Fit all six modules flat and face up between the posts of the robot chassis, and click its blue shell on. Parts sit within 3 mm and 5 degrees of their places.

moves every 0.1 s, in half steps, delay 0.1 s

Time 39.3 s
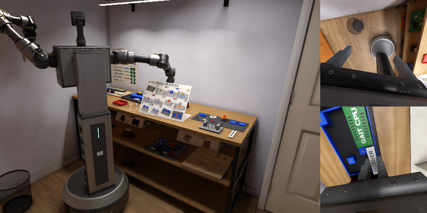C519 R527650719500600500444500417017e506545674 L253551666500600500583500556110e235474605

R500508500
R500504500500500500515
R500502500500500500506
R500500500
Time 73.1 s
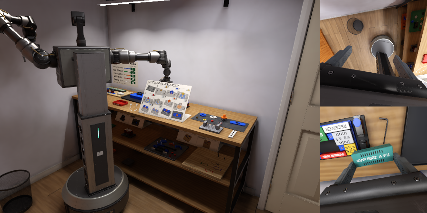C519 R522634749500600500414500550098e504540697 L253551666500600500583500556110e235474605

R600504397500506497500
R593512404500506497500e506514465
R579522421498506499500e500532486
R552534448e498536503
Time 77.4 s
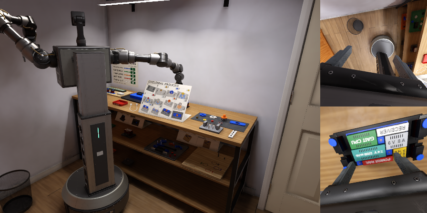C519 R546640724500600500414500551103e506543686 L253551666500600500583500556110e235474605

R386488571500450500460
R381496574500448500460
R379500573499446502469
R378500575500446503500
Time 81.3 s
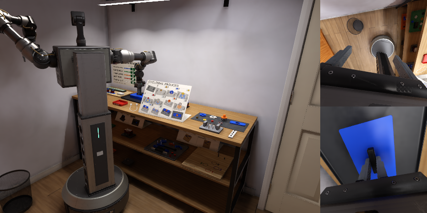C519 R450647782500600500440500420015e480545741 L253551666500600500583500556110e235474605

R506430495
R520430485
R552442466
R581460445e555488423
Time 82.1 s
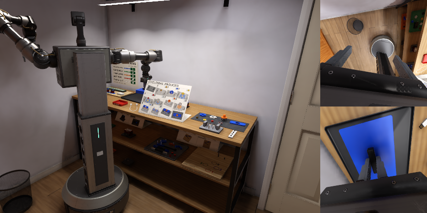C519 R470630769500600501441501419015e496540719 L253551666500600500583500556110e235473605

R619498420e532482403
R617498422e526482408
R619500420e520482413
R617500422500498500500e514482422
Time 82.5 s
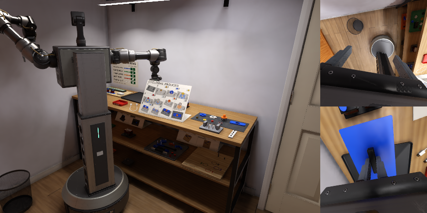C519 R493630754500600500442500419015e503536700 L253551666500600500583500556110e235474605

R617500419e509484428
R616498420e506486436
R616500420
R615506422501498498500
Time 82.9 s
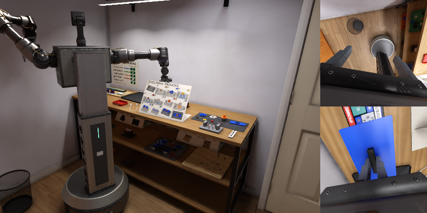C519 R516630738500600500443500418015e506533685 L253551666500600500583500556110e235474605

R603514431
R585522443
R557532462
R533536477
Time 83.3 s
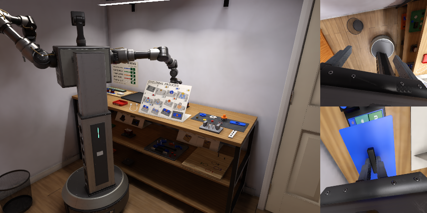C519 R537632725500600501444500417015e506532680 L253551666500600500583500556110e235474605

R514524490
hold
R500500500
hold
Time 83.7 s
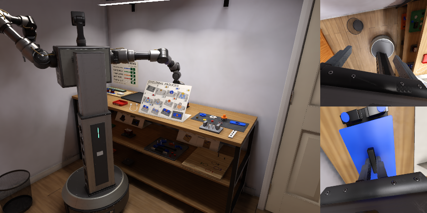C519 R541637722500600501444501417015e506535681 L253551666500600500583500556110e235474605

hold
R498500499
R498504499
R498506499
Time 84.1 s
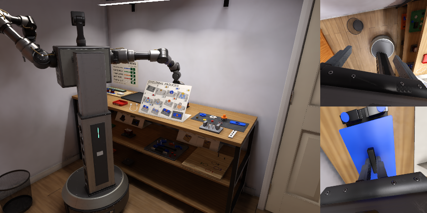C519 R541637722501600501444501417015e506536681 L253551666500600500583500556110e235474605

R498508499
R499510502
R499510502
R499510502
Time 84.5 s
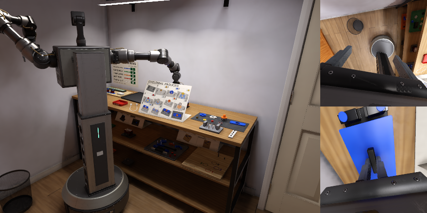C519 R541639722500600501443501418015e506537682 L253551666500600500583500556110e235474605

R500510500
R501510498
R500510500
R500510500
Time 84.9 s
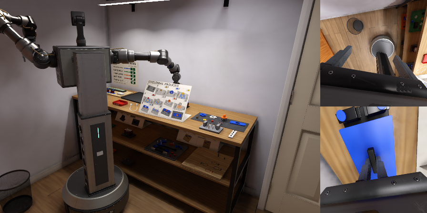C519 R541642722500600501443501418015e506538682 L253551666500600500583500556110e235474605

R500510500
R500510500
R498510499
R498510499
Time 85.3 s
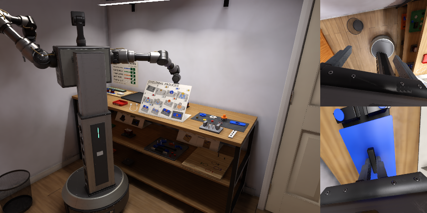C519 R541644722500600500444501417015e506540683 L253551666500600500583500556110e235474605

R500508500
R500504500
R500500500
hold
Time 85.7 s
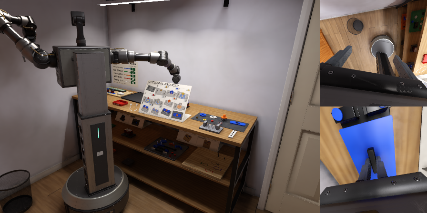C519 R541645722500600500444501417015e506541683 L253551666500600500583500556110e235474605

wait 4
R500504500
R500510500
R500514500
R500518500
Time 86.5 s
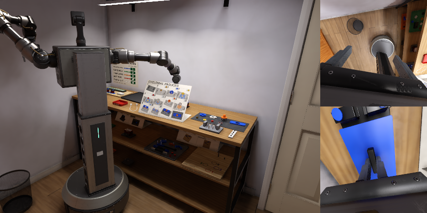C519 R541645722500600501443501418015e506541684 L252551666500600500583500556110e235474605

R500520500
R500522500
hold
hold
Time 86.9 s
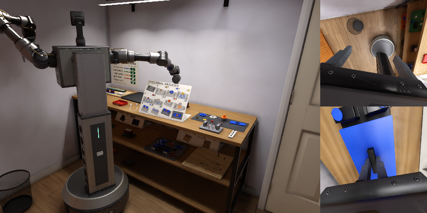C519 R541645722501600501443501418015e506541684 L252551666500600500583500556110e235474605

hold
R497514500
R497508500
R497502500
R498498499
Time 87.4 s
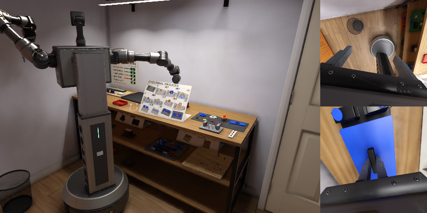C519 R541645722501600501443501418015e506541683 L253551666500600500583500556110e235474605

R498496499
hold
hold
R497496500499500502517
hold
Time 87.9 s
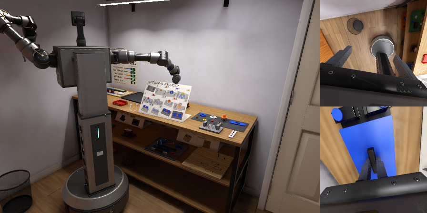C519 R541645722501600501443501418015e506541683 L253551666500600500583500556110e235474605

hold
R500494497
R501476498
R501450498
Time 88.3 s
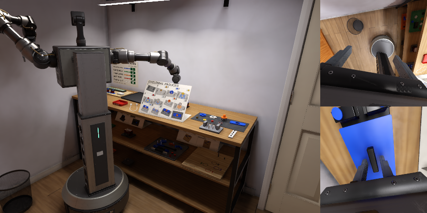C519 R541644722500600500444500417032e506540683 L253551666500600500583500556110e235474605

R496424495
R490408486500500500528
R479398470
R470398456
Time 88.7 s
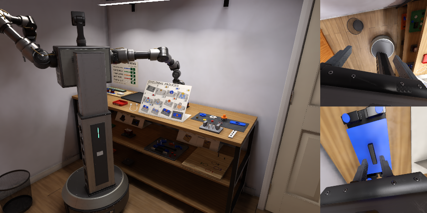C519 R540632721500600500443500418032e506531679 L253551666500600500583500556110e235474605

R468412452
R473434459
R483464476
R493486490
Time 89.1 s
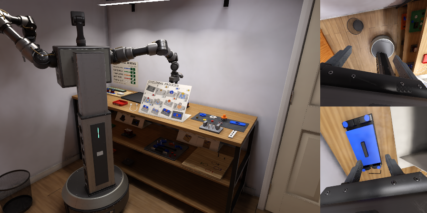C519 R535614713501600501443501418060e503518667 L253551666500600500583500556110e235474606

hold
hold
hold
hold
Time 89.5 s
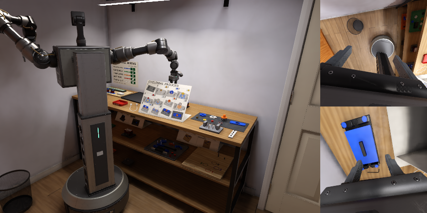C519 R534612712500600500443500417060e503516665 L253551666500600500583500556110e235474605

hold
hold
hold
hold
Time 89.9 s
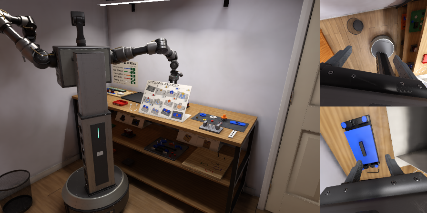C519 R534612711500600500443500418060e503516665 L253551666500600500583500556110e235474605

R498500499
hold
hold
hold
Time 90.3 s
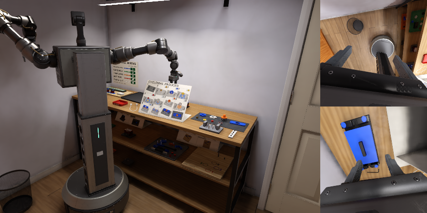C519 R534612711500600500444500417060e503516665 L253551666500600500583500556110e235474605

hold
hold
R501500498
hold
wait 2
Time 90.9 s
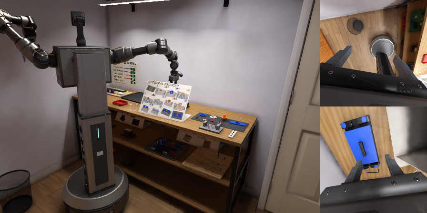C519 R534612711500600500443500418060e503516665 L253551666500600500583500556110e235474605

hold
hold
hold
hold
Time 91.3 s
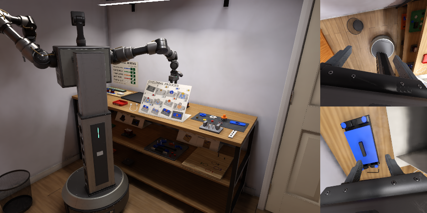C519 R534612711500600500443500418060e503516665 L253551666500600500583500556110e235474605

done
